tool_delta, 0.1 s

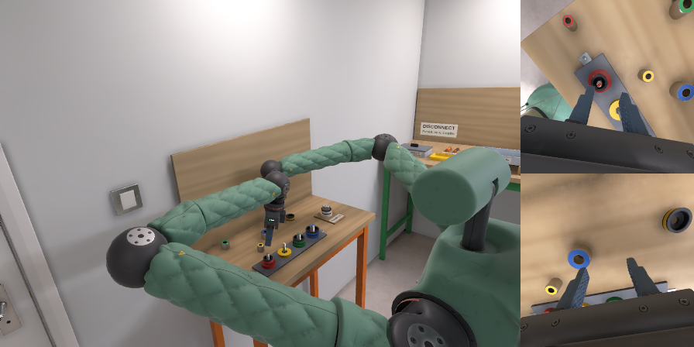R 12 594 1117, 0 100 0, 73 0 68, 58. L -19 566 905, -20 98 2, 6 0 100, 38. Base. Camera 673, -3 33 94, 100 9 0

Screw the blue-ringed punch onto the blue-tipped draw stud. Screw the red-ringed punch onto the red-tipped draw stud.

R507461513500500500500 L534467520505493471500
